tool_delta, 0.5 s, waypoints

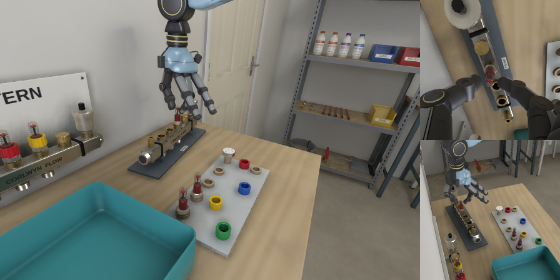R -89 232 686, 0 100 0, 74 0 -67, 24, tips 0 -25 176, 30 125 157, 0 23 177, -30 122 159. Camera 378, 3 45 89, 100 -7 0

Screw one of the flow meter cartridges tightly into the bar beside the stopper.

R502500501500500501489t500507500i500500500m500495500r500503497
